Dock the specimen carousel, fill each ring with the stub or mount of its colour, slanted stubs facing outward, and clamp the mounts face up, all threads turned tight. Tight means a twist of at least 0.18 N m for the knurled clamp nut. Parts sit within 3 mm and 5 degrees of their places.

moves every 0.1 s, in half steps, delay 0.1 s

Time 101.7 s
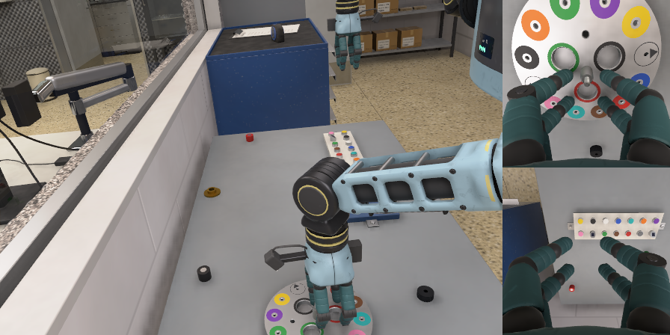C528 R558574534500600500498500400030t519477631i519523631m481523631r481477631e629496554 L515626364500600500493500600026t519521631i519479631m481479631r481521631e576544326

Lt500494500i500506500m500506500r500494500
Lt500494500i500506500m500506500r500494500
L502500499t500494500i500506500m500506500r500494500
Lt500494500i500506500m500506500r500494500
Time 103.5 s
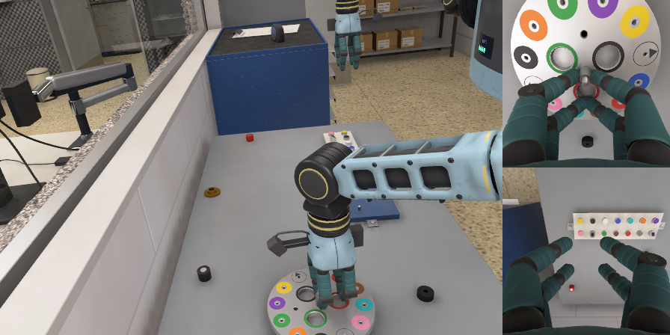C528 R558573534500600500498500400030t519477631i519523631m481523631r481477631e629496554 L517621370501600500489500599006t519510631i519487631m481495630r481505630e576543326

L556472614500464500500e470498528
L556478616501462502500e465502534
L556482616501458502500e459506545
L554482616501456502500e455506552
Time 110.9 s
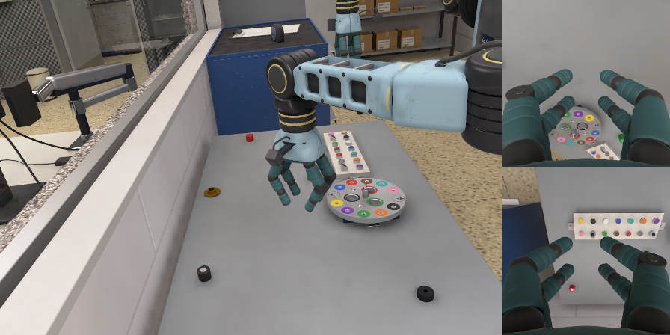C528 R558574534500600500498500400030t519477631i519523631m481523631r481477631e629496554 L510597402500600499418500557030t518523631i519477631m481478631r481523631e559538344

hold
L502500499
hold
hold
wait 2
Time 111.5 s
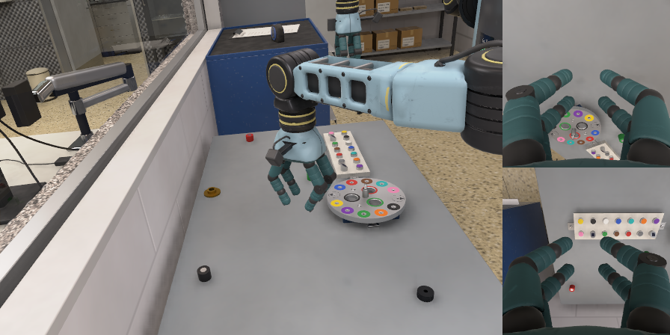C528 R558574534500600500498500400030t519477631i519523631m481523631r481477631e629496554 L510597403500600499418500557030t518523631i519477631m481478631r481523631e559538345

R500502494496498501500
R494508479491492503500e491504503
R487518458480486505500e483506506
R479528435467478510500e476510509
R472534415457474516500e471516513
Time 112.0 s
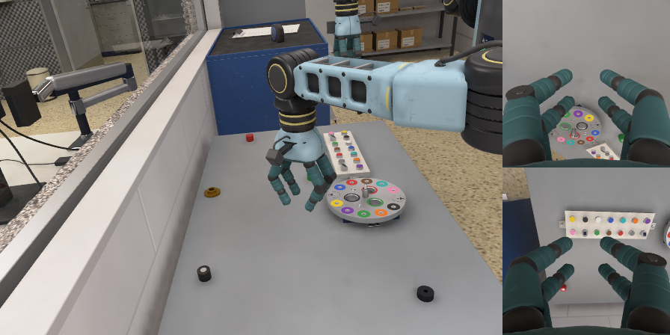C528 R557576530499600493503493400030t519477631i519523631m481523631r481477631e628496554 L510597403500600499418500557030t518523631i519477631m481478631r481523631e559538345

R461534397447470523500e466522517
R453532385439472532500e462530520
R441528383436478542500e459538523
R430526389436488553500e459546523
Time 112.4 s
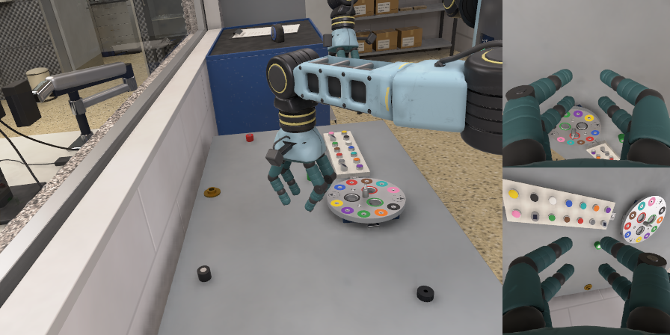C528 R549582511490592461523464409030t519477631i519523631m481523631r481477631e622499556 L510597403500600499418500557030t518523631i519477631m481478631r481523631e559538345

R419526410442502559500e460554525
R410534443456522562500e462564524
R406550487475542560500e469572526
R408574539496562548500
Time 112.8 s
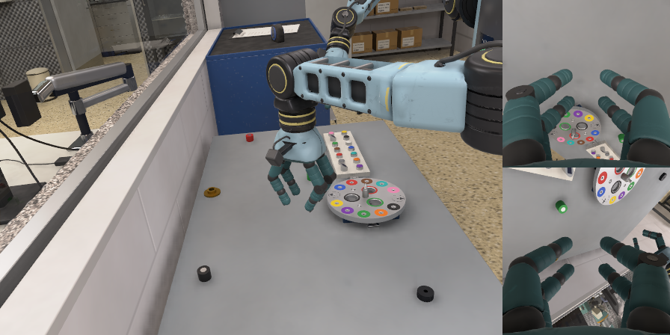C528 R534586496462567436537447423030t519477631i519523631m481523631r481477631e615508560 L510597403500600499418500557030t518523631i519477631m481478631r481523631e559538345

R412588597510586528500e487584524
R416580645508604506500e500588519
R426562673494614483500e514584516
R446546681476618468500e521580512
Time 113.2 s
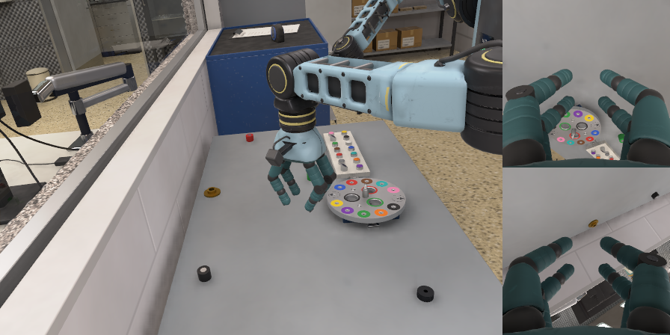C528 R517599513427558465503452413030t519477631i519523631m481523631r481477631e611522564 L510597403500600499418500557030t518523631i519477631m481478631r481523631e559538345

R474544671460616459500e527578510
R510550652448610451500e529578504
R539556622438600446500e535576502
R563554588427588443500e537574497
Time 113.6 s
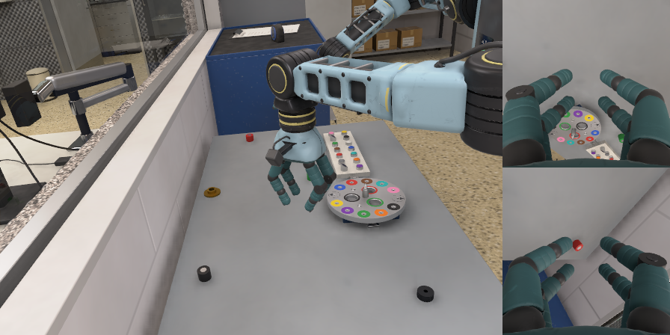C528 R512608542432573499439442446030t519477631i519523631m481523631r481477631e615534566 L510597403500600499418500557030t518523631i519477631m481478631r481523631e559539344

R578548553418574444500e540568494
R581530520410562450500e542558491
R578510493406548457500e535550490
R577492477406536464500e536542489
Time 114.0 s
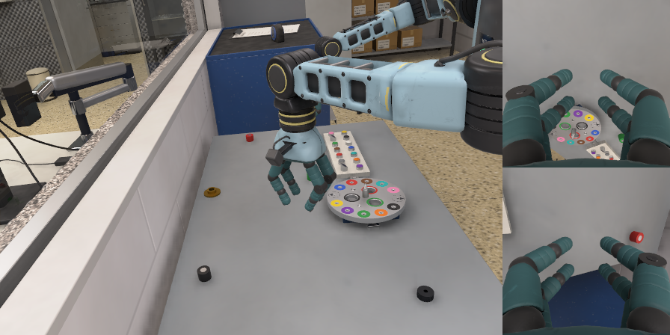C528 R525616551456588483410456506030t519477631i519523631m481523631r481477631e623547565 L510597403500600499418500557030t518523631i519477631m481478631r481523631e559538345

R579482465408522469500e536538487
R585474459411508477500e538532487
R588470456417496483500e536524487
R590464459425490491500e534520488
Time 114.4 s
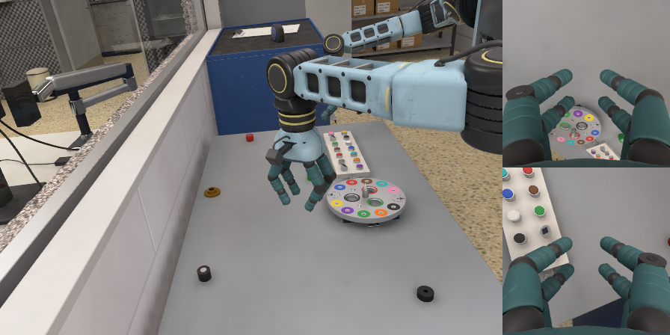C528 R539613545466575443407484534030t519477631i519523631m481523631r481477631e630554563 L510597403500600499418500557030t518523631i519477631m481478631r481523631e559538345

R581462467435488496500e530514489
R572460474445488501500e526510491
R556464484456490503500e519504493
R541470490468494505500e514500497
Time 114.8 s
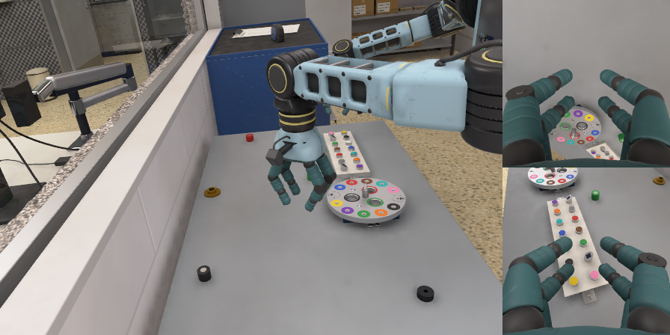C528 R552607539472550418405498531030t519477631i519523631m481523631r481477631e636557560 L510597403500600499418500557030t518523631i519477631m481478631r481523631e559538345

R525480493480496505500
hold
R506496498496498499500
R504498499
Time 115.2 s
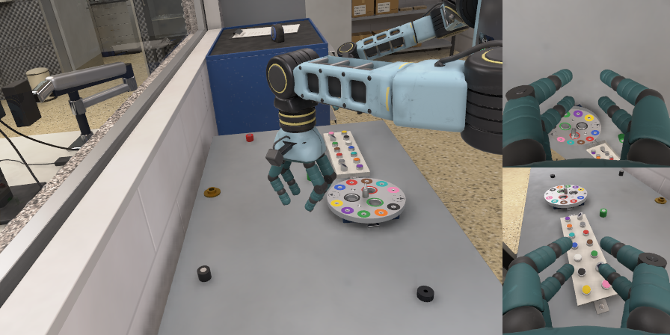C528 R556604538473540412404500529030t519477631i519523631m481523631r481477631e639557560 L510597403500600499418500557030t518523631i519477631m481478631r481523631e559538345

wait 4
R501498497
hold
hold
R501518497t500502500i500498500m500498500r500502500e496516495
R501542497t500504499i500494499m500494499r500506499e490530491
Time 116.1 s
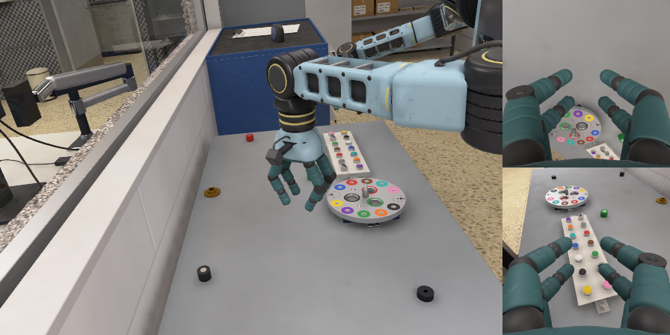C528 R556604538474539412404500529030t519477631i519523631m481523631r481477631e638557560 L510597403500600499418500557030t518523631i519477631m481478631r481523631e559538345

R499572498t500504500i500495500m500495500r500505500
R499592498t500504499i500494499m500494499r500506499
R502588499t500499500i500500501m500500501r500500501
R502568499t500504499i500494498m500494498r500506498
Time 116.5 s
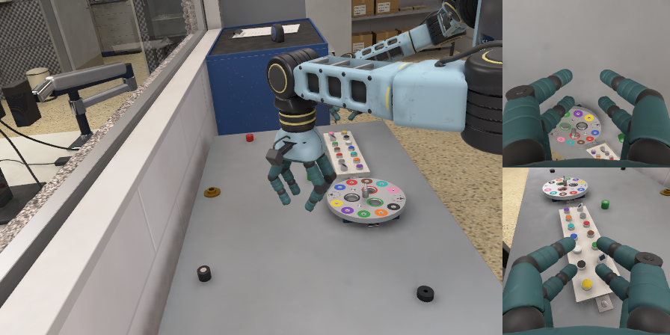C528 R556614538474539412404501529021t519481631i519518631m481518631r481482631e635563558 L510597403500600499418500557030t518523631i519477631m481478631r481523631e559538345

R501540497t500500501i500501500m500501500r500499500
Ri500501500m500501500r500499500
hold
hold
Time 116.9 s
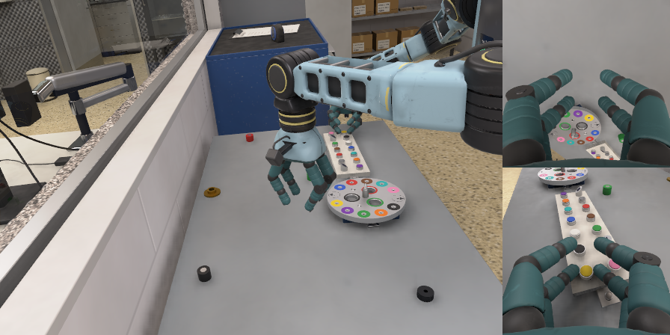C528 R556623538474539412404500528019t519482631i519517630m481517630r481483630e632567557 L510597403500600499418500557030t518523631i519477631m481478631r481523631e559538345

hold
R502498499t500506499i500496500m500496500r500504500
hold
R503500501
Rt500505500i500496500m500496500r500499500
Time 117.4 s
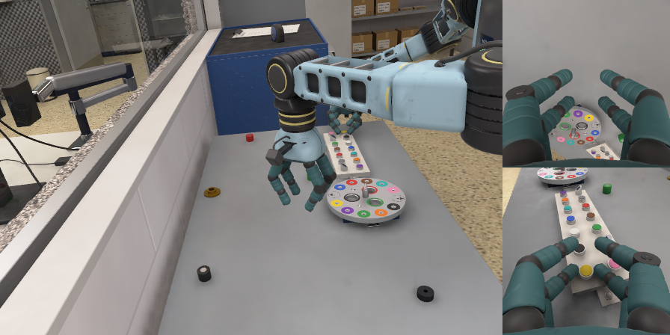C528 R556624538474539412404500529014t519485631i519516631m481516631r481484631e632567557 L510597403500600499418500557030t518523631i519477631m481478631r481523631e559538345

Ri500496500m500501500r500499500
Rt500504500i500496500
Rt500504500i500496500
Rt500504500i500496500
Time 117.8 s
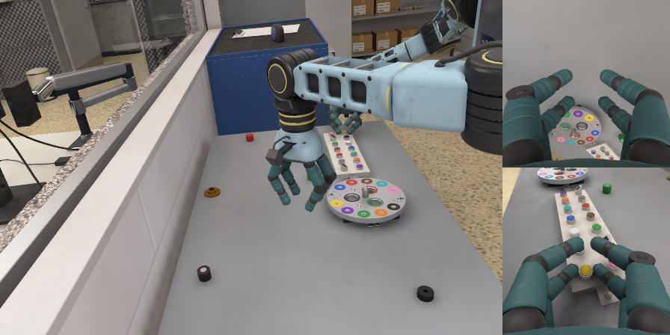C528 R556624538474539412404500529005t519490631i519512631m481516631r481483631e632568557 L510597403500600499418500557030t518523631i519477631m481478631r481523631e559538345

Rt500504500i500496500
Rt500503500i500496500
Ri500496500
Ri500498499m500498499r500503499
Rt500503499i500495498m500495499r500506499
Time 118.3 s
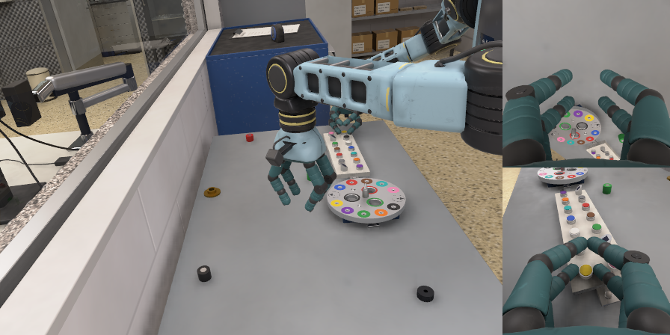C528 R556624538474539412404500529000t519494631i519508631m481516631r481483631e632568557 L510597403500600499418500557030t518523631i519477631m481478631r481523631e559539345

Rt500504498r500506498
R503494497m500495499
R503486497
R501474497
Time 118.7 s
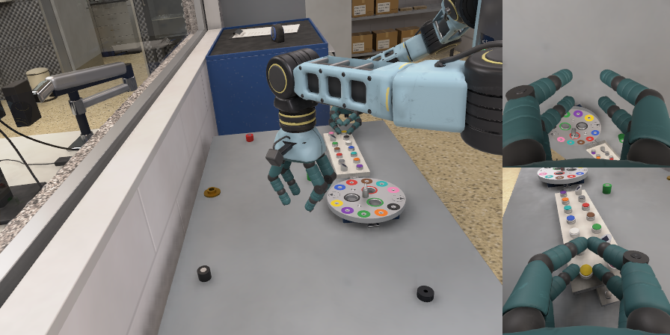C528 R556624538474539412404500529000t519495631i519508631m481515631r481484631e632567557 L510597403500600499418500557030t518523631i519477631m481478631r481523631e559539345

R502466499r500504499
R498464484
R491468458500498500500e510486505
R484474425501494502500t500502499i500496498e503492503
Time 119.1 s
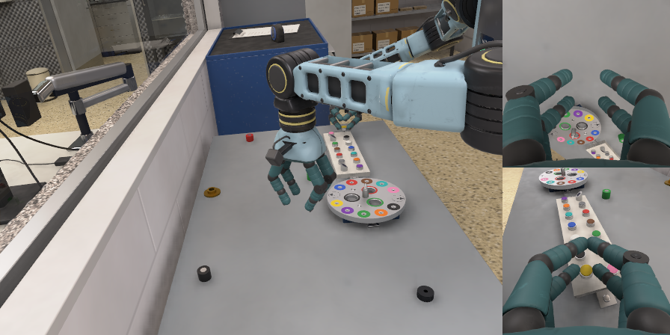C528 R556619538474539412404500529000t519495631i519508631m481515631r481484631e634565558 L510597403500600499418500557030t518523631i519477631m481478631r481523631e559538345

R476480398498490501500e494496502
R474484380498488501500
R471488370498486501500
R470490368501486502500
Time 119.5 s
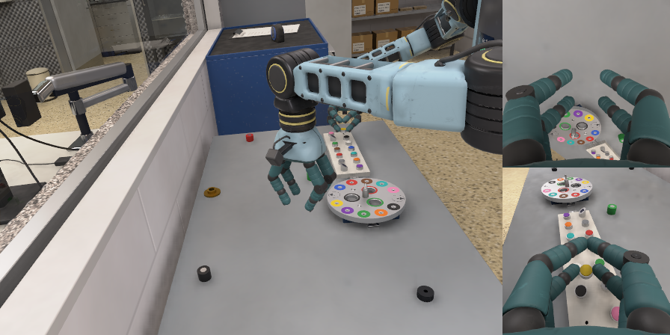C528 R552615522478539411403501524000t519495631i519508631m481515631r481484631e634564558 L510597403500600499418500557030t518523631i519477631m481478631r481523631e559538345

R468492369501484502500
R468492369500484500500
R468494369500484500500t500502499
R468496369500484500500
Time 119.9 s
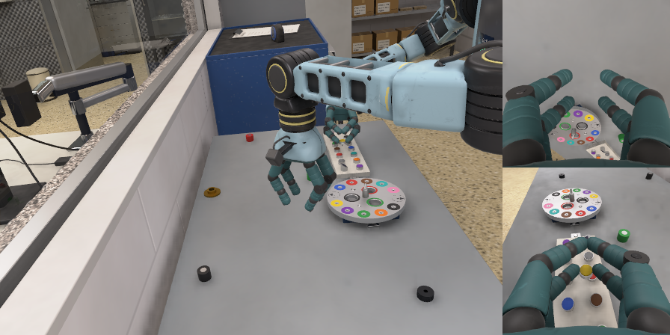C528 R547614500487539409401500515000t519495631i519508631m481515631r481484631e627569556 L510597403500600499418500557030t518523631i519477631m481478631r481523631e559538345

R468498369501482502500
R467498367501482502500
R469498367501482502500
R467500367501484502500
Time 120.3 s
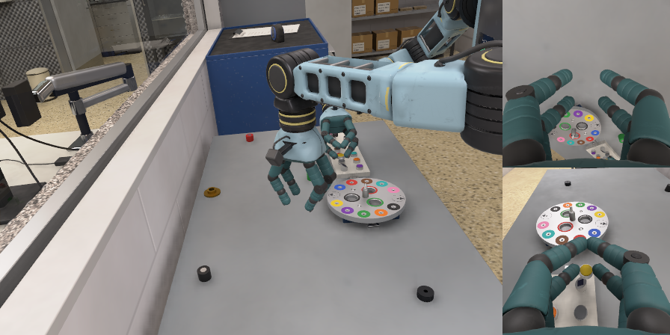C528 R541614478496539408400500504000t519495631i519508631m481515631r481484631e616578550 L510597403500600499418500557030t518523631i519477631m481478631r481523631e559538345

R467502367500486500500
R468504369500488500500
R470508375501488502500i500497499
R476510392501490502500t500502499
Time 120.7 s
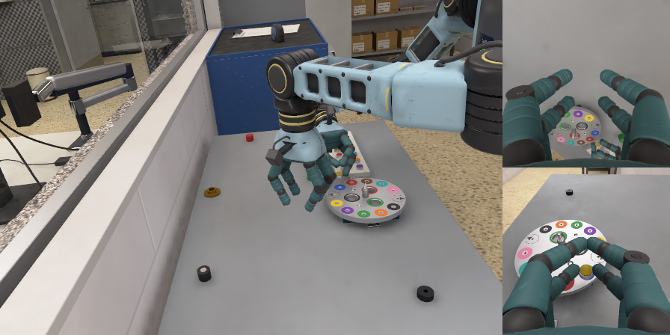C528 R536615455505538408400501495000t519495631i519508631m481515631r481484631e603587538 L510597403500600499418500557030t518523631i519477631m481478631r481523631e559538345

R482514415
R489512445503496501500i500497498
hold
hold
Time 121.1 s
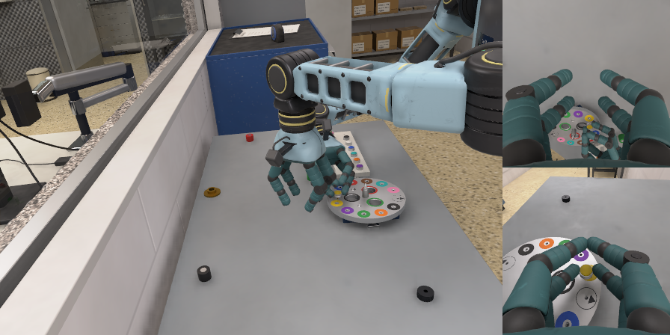C528 R532617439509539408400500490000t519495631i519508631m481515631r481484631e594590527 L510597402500600499418500557030t518523631i519477631m481478631r481523631e559538345

R501500497500500500500
R502500499
hold
hold
R500500500
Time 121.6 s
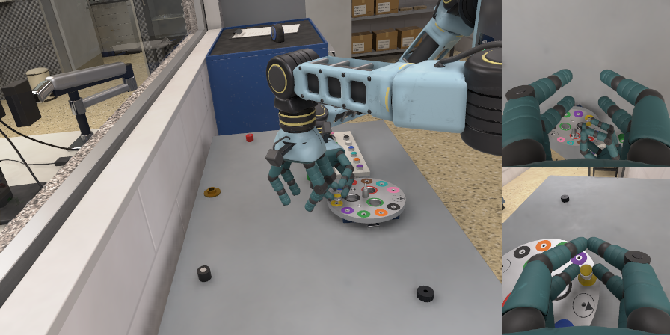C528 R532617438510539408401500490000t519495631i519508630m481515631r481484631e593590526 L510597403500600499418500557030t518523631i519477631m481478631r481523631e559538344

R498502501
R498504501
R501506502
R503510501
R502514499
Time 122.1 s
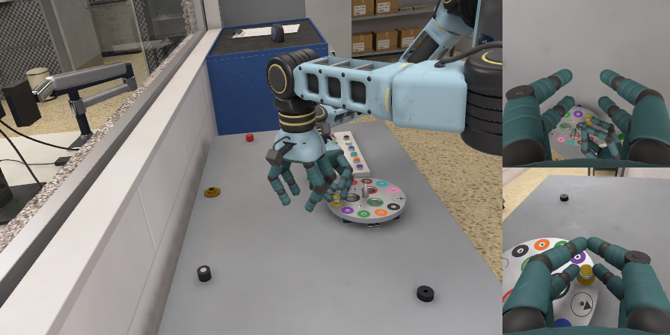C528 R531618438510539408401500490000t519495631i519508630m481515631r481484631e593590526 L510597403500600499418500557030t518523631i519477631m481478631r481523631e559538344

R502512499
hold
hold
hold
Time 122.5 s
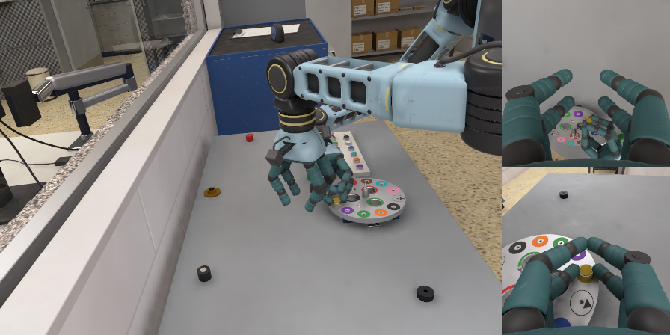C528 R531620438510539408401500490000t519495631i519508630m481515631r481484631e593591525 L510597403500600499418500557030t518523631i519477631m481478631r481523631e559538344

hold
hold
hold
R503500501
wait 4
Rt500500499i500498499m500496499
Rt500494500i500504500m500499499r500501499
Rt500488501i500510501m500502500r500498500
Rt500487501i500511501m500503500r500497500
Rm500503501r500497501
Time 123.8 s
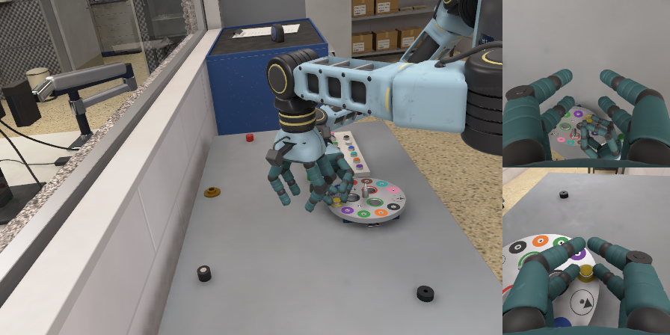C528 R531620438510539408401500490005t519490631i519511630m481516631r481484631e593591525 L510597403500600499418500557030t518523631i519477631m481478631r481523631e559538345

Rt500496500m500503500r500497501
Rm500501500r500497501
Rr500496501
R503494501t500501500
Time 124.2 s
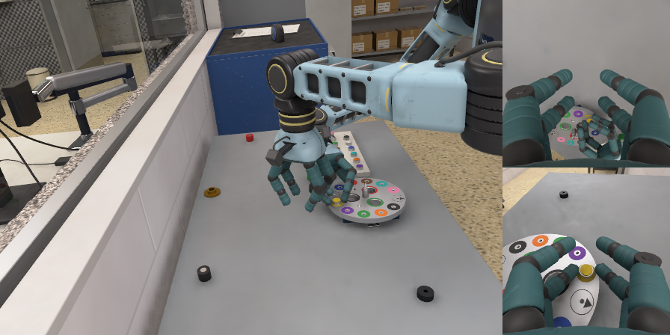C528 R531620438510539408401500490022t519481631i519519631m481519631r481483631e593591525 L510597403500600499418500557030t518523631i519477631m481478631r481523631e559538345

R504482501e495492510
R505474515i500499500
R508470540500502500500r500501500
R512474570
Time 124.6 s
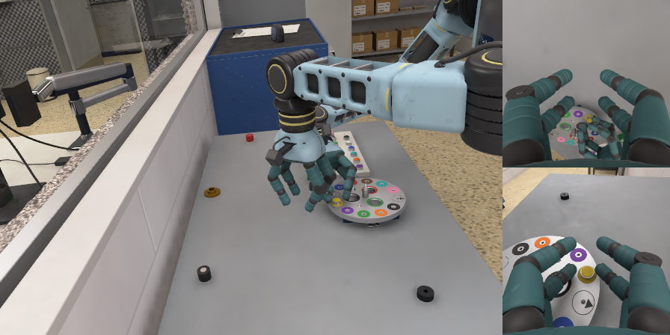C528 R532618439510539409401500490021t519482631i519519631m481519631r481480631e593590527 L510597403500600499418500557030t518523631i519477631m481478631r481523631e559538345

R519480600500502500500
R521486618500504500500
R522490626
R521492629498504501500
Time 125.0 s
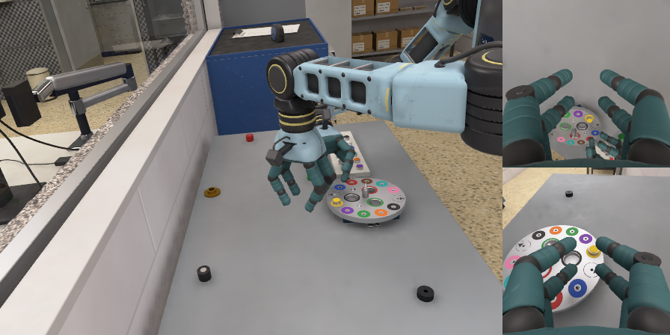C528 R534614454508540408400500492020t519482631i519518631m481519631r481481631e599586537 L510597403500600499418500557030t518523631i519477631m481478631r481523631e559538344

R521494629498504501500
R521496629500504500500
R523498630500504500500
R523500630500504500500
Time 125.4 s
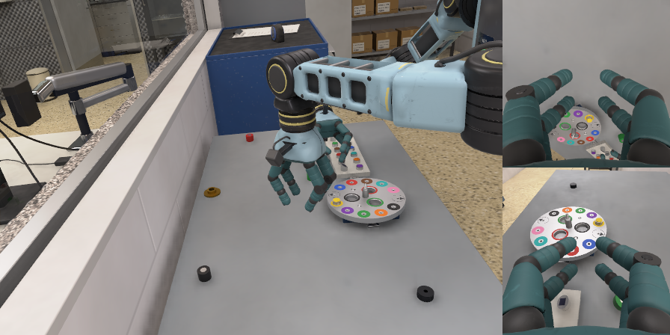C528 R537613476505539408400500495020t519482631i519518631m481519631r481481631e608580547 L510597403500600499418500557030t518523631i519477631m481478631r481523631e559538344

R521502630500506500500e528460537
R521502629500506500500e522462532
R521504629e516466526
R522506628500504500500e509472518
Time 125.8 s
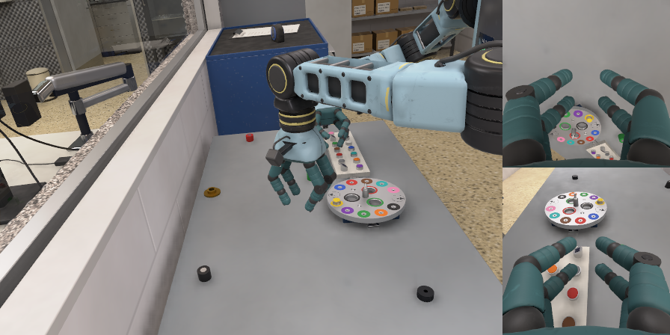C528 R540614499501539408400500498020t519482631i519518631m481519631r481481631e614573553 L510597403500600499418500557030t518523631i519477631m481478631r481523631e559538345

R522508628500504500500e502478512
R522512628500504500500e494486506
R522518626500504500500e482494502
R518524610500504500500
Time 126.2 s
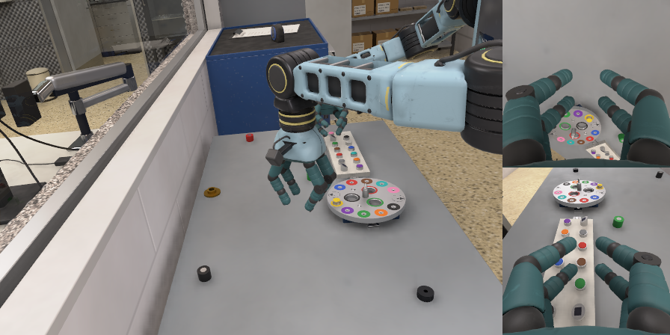C528 R544615521499539408400500501020t519482631i519518631m481519631r481481631e615569556 L510597403500600499418500557030t518523631i519477631m481478631r481523631e559538345

R514530586
R511534555
R508536527
R505530507
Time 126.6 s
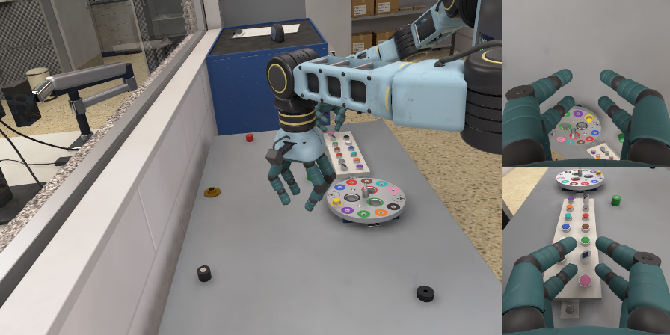C528 R546620538497539408400500503020t519482631i519518631m481519631r481481631e611570555 L510597403500600499418500557030t518523631i519477631m481478631r481523631e559538345

hold
hold
hold
R502502499
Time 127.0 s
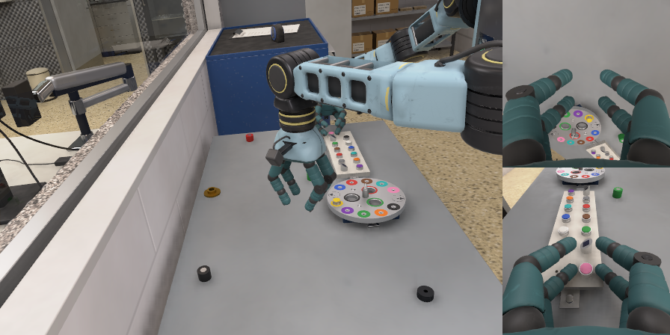C528 R546624539497539408400500503020t519482631i519518631m481519631r481481631e608572554 L510597403500600499418500557030t518523631i519477631m481478631r481523631e559538345

hold
hold
R503500497
R502500495
hold
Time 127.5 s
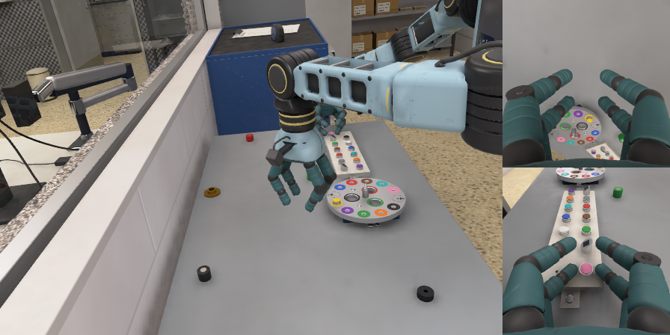C528 R546624539497539408400500503020t519482631i519518631m481519631r481482631e608572554 L510597403500600499418500557030t518523631i519477631m481478631r481523631e559538345

hold
hold
Rt500505500i500495500m500495500r500505500
hold
Rt500505500i500495500m500495500r500505500
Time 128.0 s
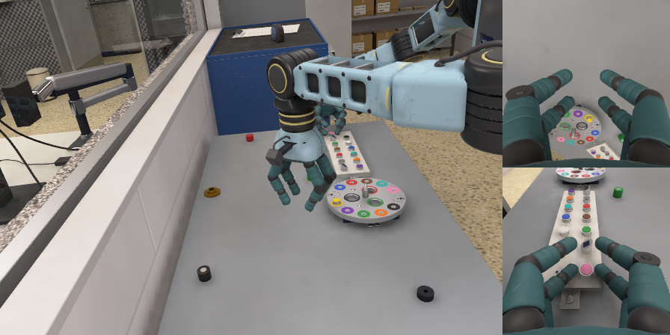C528 R546624539498539408400500503016t519484631i519516631m481517631r481482631e609572554 L510597403500600499418500557030t518523631i519477631m481478631r481523631e559538345

Rt500505500i500495500m500498500r500506500
Rt500505500i500495500m500500499r500501500
Rt500505500i500495500m500500499r500501499
Rt500505500i500495500
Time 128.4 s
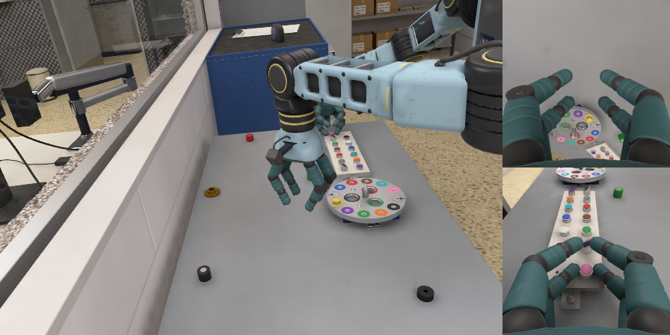C528 R546624539498539408400500503004t519490631i519511631m481516631r481484632e609572554 L510597403500600499418500557030t518523631i519477631m481478631r481523631e559538345

Rt500505500i500495500
Rt500501499i500498499m500498500r500504499
Rt500503498i500494497m500493498r500509497
R502498499i500495497m500494498
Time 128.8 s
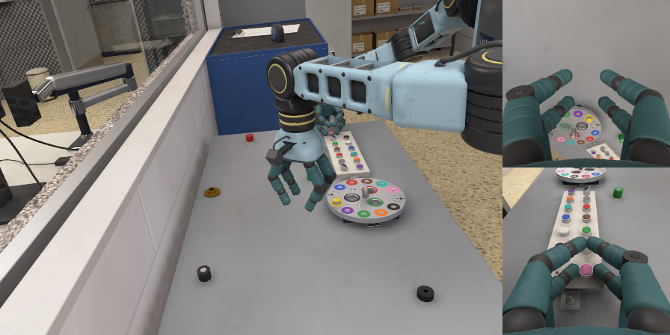C528 R546624538498539408400500503000t519493631i519508631m481516631r481484631e609572554 L510597403500600499418500557030t518523631i519477631m481478631r481523631e559538345

R502490499t500506497i500491495m500490496r500512495
R501480497t500502499i500497498m500496498r500506498
R503470497i500498499m500496499
R504464492
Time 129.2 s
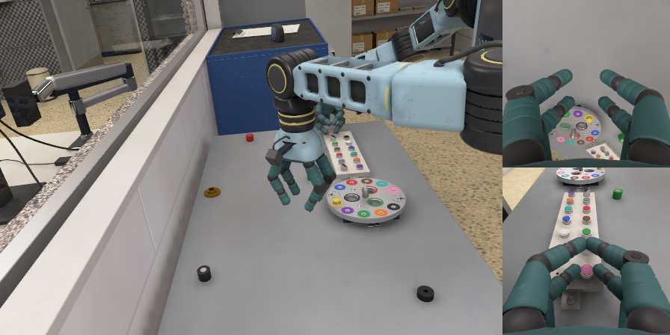C528 R546622538498539408400500503000t519494630i519507630m481516631r481486631e609571554 L510597403500600499418501557030t518523631i519477631m481478631r481523631e559538345

R508460474i500497499
R511458447
R520462412
R526470382e558466520
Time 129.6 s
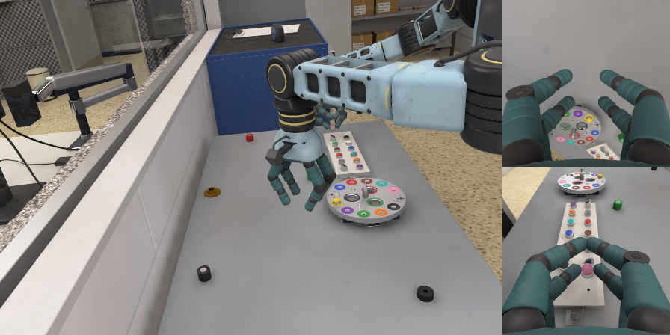C528 R547616533497540408400500503000t519494630i519507630m481517631r481486631e615568557 L510597403500600499418501557030t518523631i519477631m481478631r481523631e559538345

R531480366
R531486361
R530492360
R531496361
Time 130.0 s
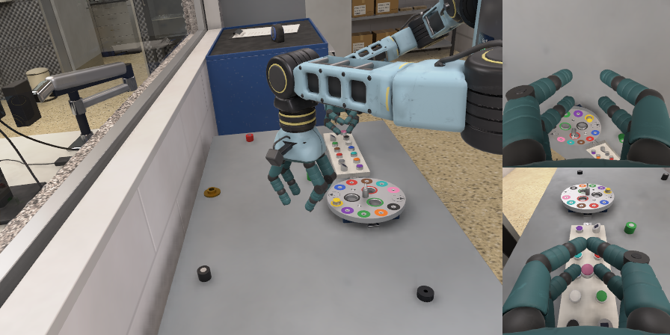C528 R552612511498540408400500503000t519494630i519507630m481517631r481486631e624563560 L510597403500600499418501557030t518523631i519477631m481478631r481523631e559538345

R529498362e513510495
R529498362
R531502361
R531504361
